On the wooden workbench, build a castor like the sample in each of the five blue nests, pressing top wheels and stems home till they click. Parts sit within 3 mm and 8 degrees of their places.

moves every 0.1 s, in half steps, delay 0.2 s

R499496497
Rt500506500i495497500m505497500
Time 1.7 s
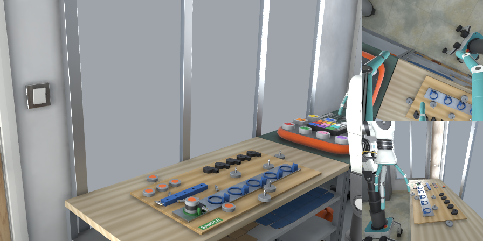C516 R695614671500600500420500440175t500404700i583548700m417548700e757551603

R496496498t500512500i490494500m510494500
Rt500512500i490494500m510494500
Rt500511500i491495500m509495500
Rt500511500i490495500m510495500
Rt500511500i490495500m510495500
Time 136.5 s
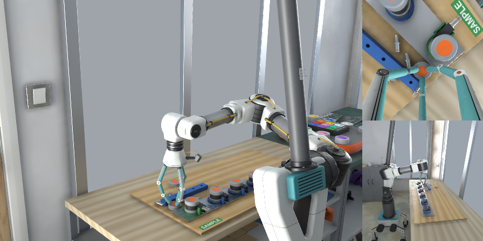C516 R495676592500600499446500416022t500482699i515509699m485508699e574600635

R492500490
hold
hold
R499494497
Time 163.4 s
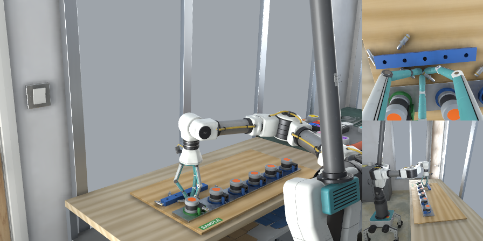C516 R510680608500600500599500513007t500492698i510506699m491504698e601613624

hold
R497496497
Ri482493493m513494495
hold
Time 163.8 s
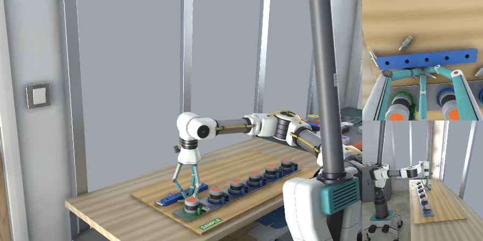C516 R509680608500600500599500513006t500493698i511504699m493506698e600612623

hold
R501464498i481494493e502478496
R503430499500504500500
R518408504500520500500
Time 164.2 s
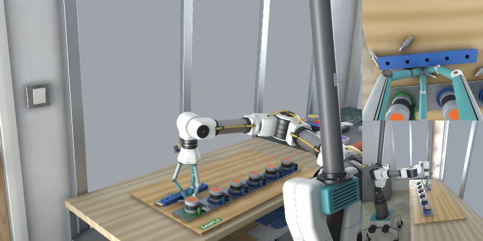C516 R509679608500600500599500513006t500493698i510504699m492506698e600612623

R537414511500542500500i481495493
R562442522500566500500
R579468530500584500500e575478519
R589488532499594497500e586484520
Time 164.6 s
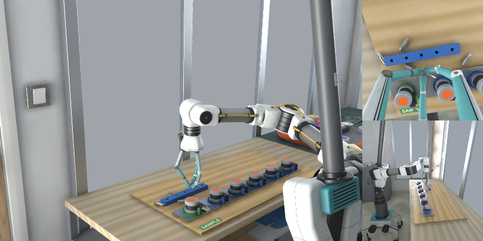C516 R514665610500600500600500493006t500493698i510505699m492506698e605604624

R590496533499598497500e589486517
R591498531499600497500
R591498531501600498500t501506498i481495492m514494494
R589498531501600498500
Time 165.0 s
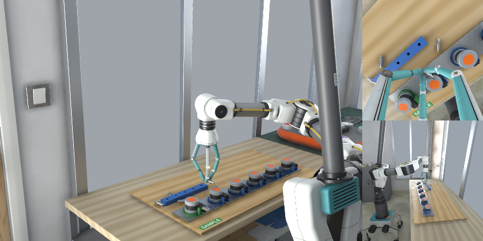C516 R530664616500600500581500441006t500493698i510505699m492505698e620601627

R589498532499600497500e589494504
R589498532499598497500
R590498533499598497500
R590498533501598498500
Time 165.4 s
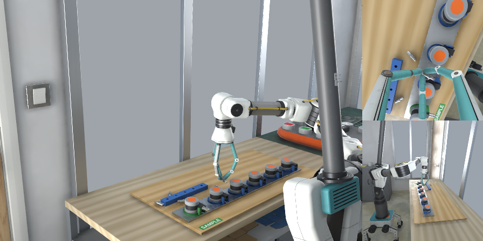C516 R547664623501600499527499404006t500493698i509506699m491505698e636600628

R590498533501600498500e588502490
R591496531501600498500
R589496531499600497500t501505499i482495493m516495494
R589498531499598497500
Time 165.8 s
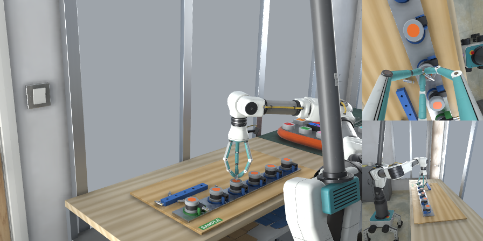C516 R561664628501600499476499403006t500493698i509506699m491505698e652600626

R589500532500598496500e579512482
R590498533502598496500t501505498e579510477
R591496531502600496500t501505498i482494493m516496494e578510474
R591496531502600496500t501505498
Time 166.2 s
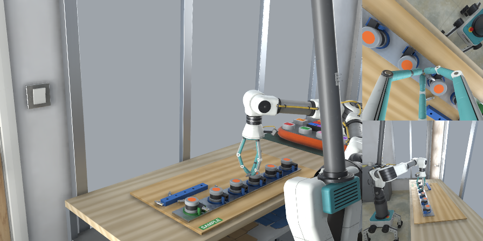C516 R578664635501600498422500437006t500493698i509506699m491505699e666602623

R590496533502600496500
R590498533502598496500
R590498533502598496500
R589498531502598496500t501504499m517496494
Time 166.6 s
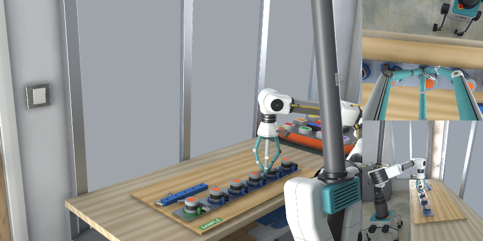C516 R592664641502600498401501484006t500493698i509506699m491505699e678605618

R589498532502600496500t501504499e561524469
R589500532502600496500t501504499
R587510532502594496500
R565540521501570498500
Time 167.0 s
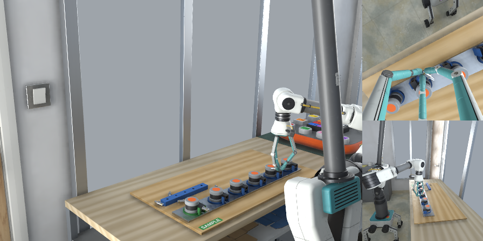C516 R607664647502600498409503541006t500492699i509506699m491505699e689609613

R538564513501544498500
R516556503
Rt501504499
Rt501504499m517497494
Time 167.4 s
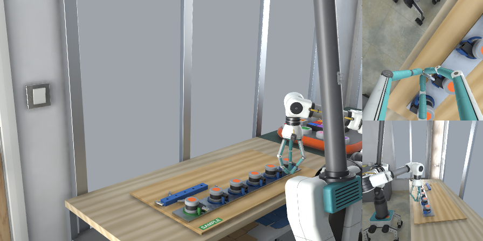C516 R616673650502600497427504568006t500492699i509506699m491505699e695614609

Rt501504499
hold
hold
hold
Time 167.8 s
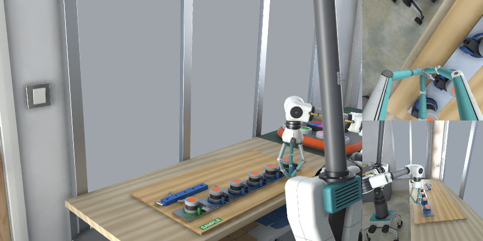C516 R616674650502600497427503569006t500492699i509506699m492505699e695615609

hold
R497496497
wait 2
Rt501504499
Rt501504499
hold
Ri481495493
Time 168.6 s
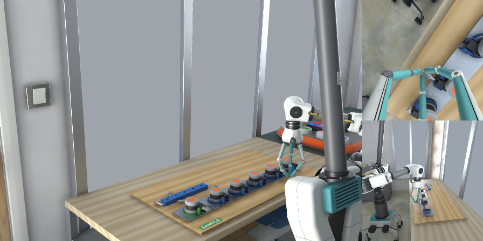C516 R616674650502600497427503569006t500492699i509506699m492505699e695614609

R499498497503498503500
R498498499507494508500t501504498
R497498501509492509500t501504498
R494498504
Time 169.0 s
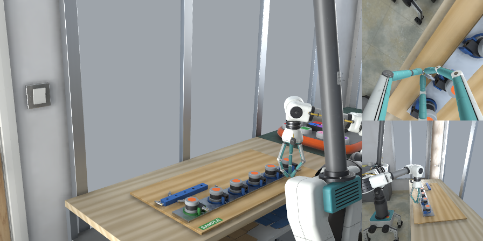C516 R616674650501600499426501568006t500493699i509506699m492505699e696615609

R492498507t501503499i481495492
R487498509t501503499
R486496511t501503499
R485496513t501504499
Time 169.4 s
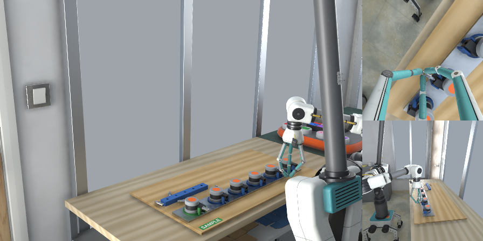C516 R614674652498600501425498566006t500492698i509506699m492505699e696615608

R485496513t501504499
R486498511t501504499
R490498508t501504499
Rt501504499
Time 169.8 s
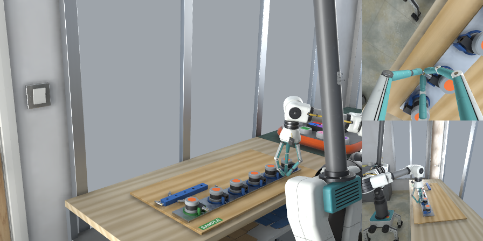C516 R612674654498600501425498566006t500492699i509505699m491505698e694614610

Rt501505498
Rt501505498m516498494
Rt501505498
hold
R496498498t501504499i486498495m512499496
R501496494t500502500i495499499m504500499
R505496489t500499500i500501500m500501500
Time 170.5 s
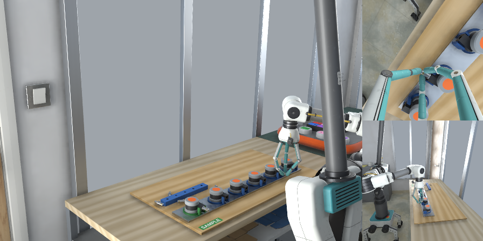C516 R612674655498600501425498566007t500490699i509504698m491503698e693614611

R505496489t500499500i501501500m499501500
Rt500498500i501501500m499501500
R503494495t500497500i502501500m498501500
R502488496t500497500i502501500m498501500
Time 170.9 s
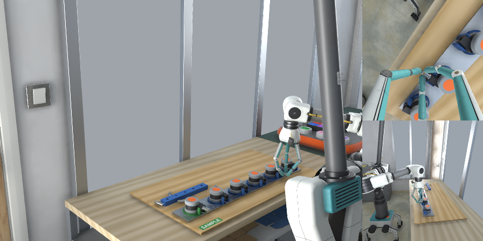C516 R612674654498600501425497566011t500489699i511505699m489505699e694615610

R499460497
R491432496500496500500t500497500i502502500m498502500
R458428487500476500500t500496500i502502500m497503500
R417444475500452500500
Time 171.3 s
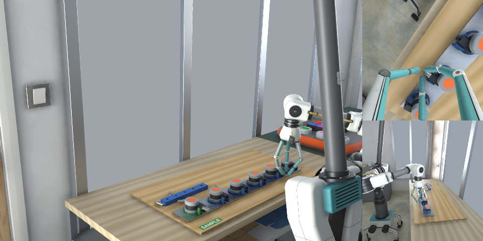C516 R612669654498600501425497566016t500486699i513506699m487506699e694614610

R384470464501434498500
R368486461501426498500i501501501m499501501
R365496459501422498500
R363496458500422500500
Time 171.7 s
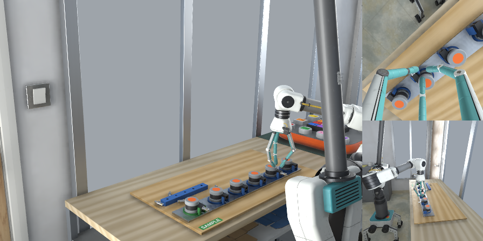C516 R593662648498600501406498533023t500482699i515508699m484509699e682608617

R363498458500422500500e394448533
R363498458502422501500e392448525
R364496461502422501500e387452520
R365496459502420501500
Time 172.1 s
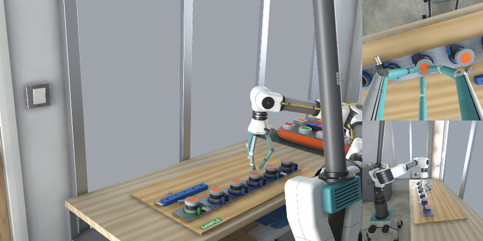C516 R570662642499600500401499487023t500482699i516509700m484509700e663601624

R366498460500420500500
R365498459500420500500
R363496458500422500500e370496504
R363498458502422501500e367496496
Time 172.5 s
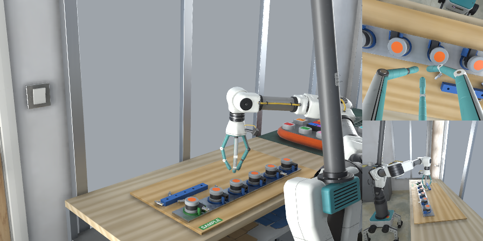C516 R547662635499600500418499443023t500482699i516509700m484509700e641598627

R362498460502422501500
R365498459502422501500
R365498459500422500500
R365500459500422500500e367514464
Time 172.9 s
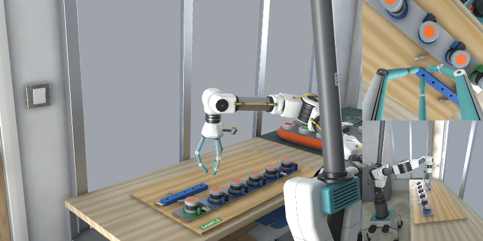C516 R526662630500600500447500415023t500482699i516509700m484509700e618597625

R366510460499430502500e367518458
R372526463501442503500e376524453
R388542466501464503500
R410550471502480501500
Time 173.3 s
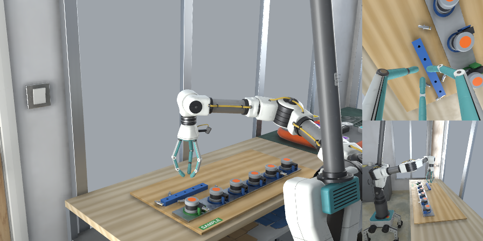C516 R501665622500600499489499401023t500482699i516509700m484509700e595600618

R445538481
R474520490
hold
hold
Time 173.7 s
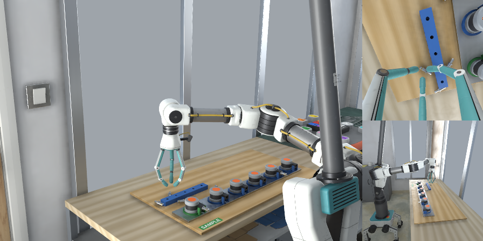C516 R491671620501600499495499400023t500482699i516509700m484509700e583604613

hold
hold
hold
hold
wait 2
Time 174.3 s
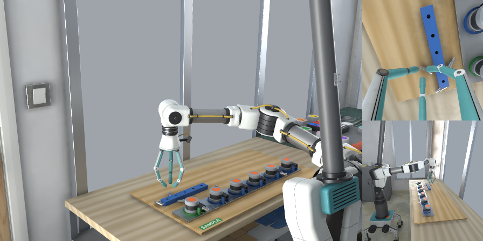C516 R491671620500600499495499400023t500482699i516509700m484509700e583604613

R502516496
R502532496
R502544496
R499540497
R499532497
R500524496t500502500i497499500m503498500e497510501
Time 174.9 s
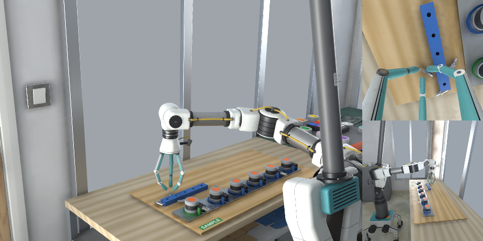C516 R492676620500600499495499400023t500482699i516509700m484509700e584608614

R502516496t500505500i495497500m505497500
R499508497i495497500
R499506497t500505500i495497500m505498500
Rt500505500i495497500m505498500
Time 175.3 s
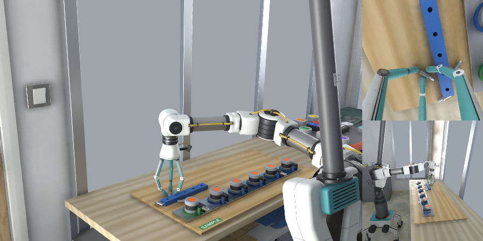C516 R491680620500600499495499400015t500486699i512507700m488507700e584608614

Rt500505500i495498500m505497500
R501506498t500501499i498499499m502499499
Rt500504498i492496497m508495497
Rt500509496i486493494m514492494
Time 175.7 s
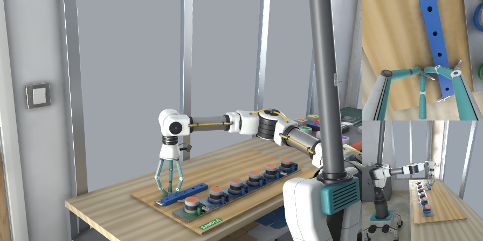C516 R491680619500600499495499400010t500490700i510505700m489506700e584608614

Rt500511496i484492494m517491494
hold
Rm515492494
R501500498i485493494
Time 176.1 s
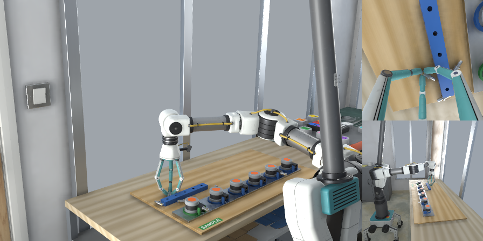C516 R491680619500600499495499400007t500491698i509504699m490505699e584608614

R501472498
R503440499500502500500
R510402498502506501500
R525386498502516501500e515444496
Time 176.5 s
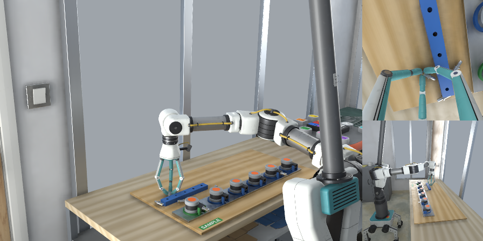C516 R491675620500600499494499400007t500492698i509504699m490505699e584607614

R559412501501538498500m516493494e551450515
R594446506499562497500e588460534
R623478511498580499500
R633492513498586499500
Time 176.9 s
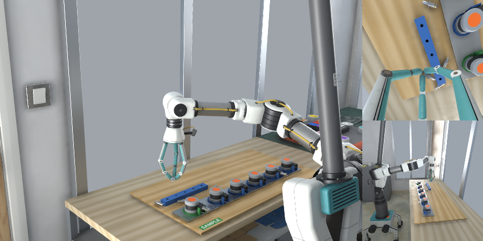C516 R499662620500600500476500403007t500492698i509504699m491505699e592598616

R634496511499588497500
R633498509499588497500e625486530
R632498511499588497500e627486521
R634498511499588497500i484494494e627490515
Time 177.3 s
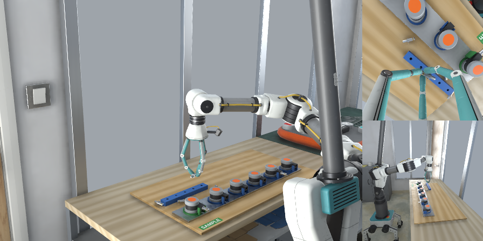C516 R522661623500600500432500427007t500492698i509504699m491505699e614595624

R634498511499590497500e626494508
R632498511499590497500e627498502
R633496509499588497500e625502496
R633496509499588497500e624506489
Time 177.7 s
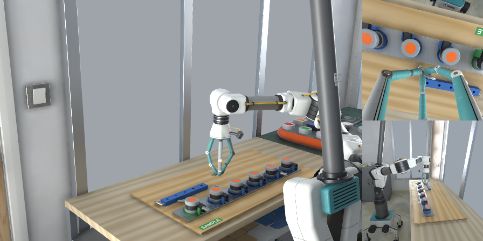C516 R545661626500600500404500471007t500492698i509505699m490506699e637593626

R632500511497588497500
R631498512499588497500
R633496509500588496500t500508497m517493493
R632500511500588496500
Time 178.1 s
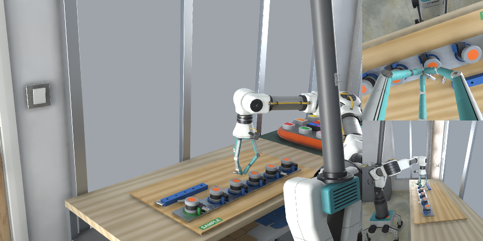C516 R568661628500600498403501523007t500492698i509505699m490506699e659595623

R626514510500584496500e612538464
R613534508500574496500e601542463
R577558505499552497500
R539572501501528498500
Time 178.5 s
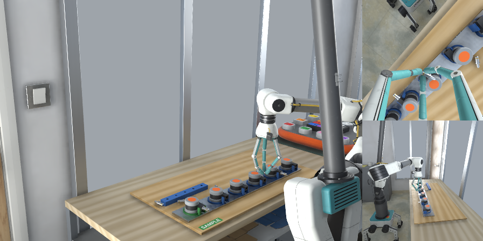C516 R590664630501600498425502566007t500492698i509505699m491506699e679601617

R512558497
Ri483494493
R499506497
hold
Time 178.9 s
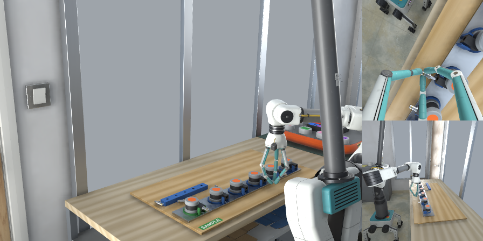C516 R595674631502600498434503575007t500492698i509505699m491506699e684606616

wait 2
R495498496502502501500
R494500495503506503500
R491500500
R491500505
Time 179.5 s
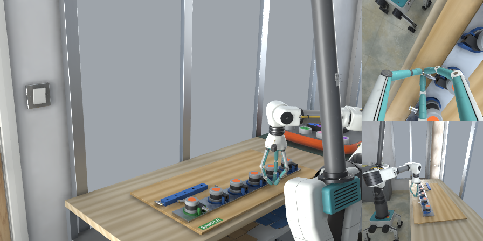C516 R594674631501600499435502576007t500492698i509505699m491506699e684606616

R489498510502500501500
R486498511
R485496513t500507498i482494493m518493493
R485498513
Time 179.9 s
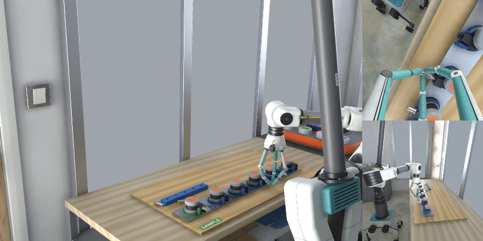C516 R592674632500600499436501577007t500492698i509505699m491506699e683606616

R485498513
R487498509
R491498505
hold
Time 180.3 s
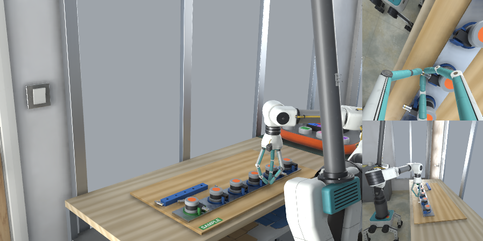C516 R590674635500600499436501576007t500492698i509505699m491506699e680605618

hold
hold
R500498496t500506498i487497496m514496495
R504496491t500502500i496499499m505499499
Rt500499500i501500500m499500500
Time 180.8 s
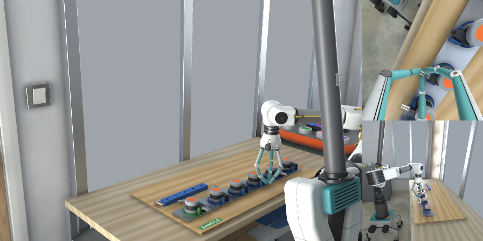C516 R590674635500600499435501576007t500490699i508504699m490504699e680605618

Rt500498500i501500500m499500500
Rt500498500i501501500m498501500
R500488496t500497500i501501500
R500460496t500497500i502502500m498501500
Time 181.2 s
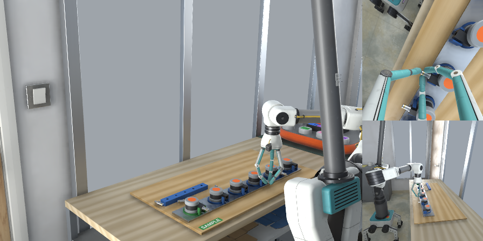C516 R590674634500600500436500576011t500489699i511504699m488505699e680605617

R495432496500494500500e498474495
R475428488502468501500t500498500i502502500m499501500
R450446479500440500500t500499500i500501500m500501500
R430470470501416498500i500501500
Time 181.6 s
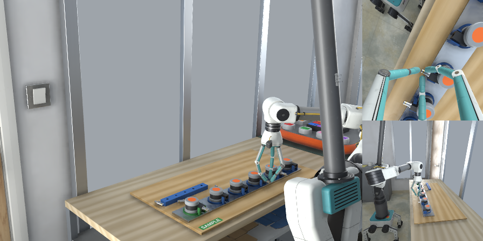C516 R590668634500600500434500575016t500486699i512506699m487506699e679602617

R422486468501408498500
R420494467500404500500e430482523
R420496467500402500500e428486522
R420498467500402500500e434488518
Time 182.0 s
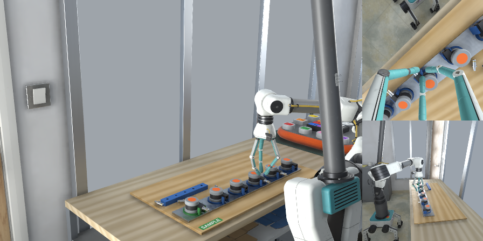C516 R579662630501600500407501537017t500485699i513507699m487507699e668598621

R420498467499402502500e430494518
R422498468499404502500e431496516
R422498468500404500500
R421498470500402500500
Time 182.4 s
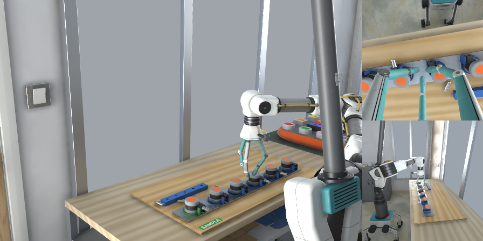C516 R566662625500600500402500480017t500485699i513507699m487507699e655595624

R421496466502402501500
R420498467499402502500e425508509
R422498468499404502500e425504505
R422498468499402502500e426506503
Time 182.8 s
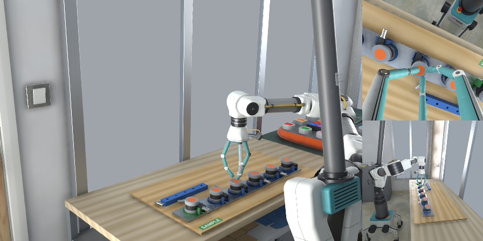C516 R552662620501600500428501430017t500485699i513507699m487507699e641595626

R423498466502402501500e422510501
R422498468502402501500e423512500
R420498467502404501500e422514497
R420498467500404500500e419516493
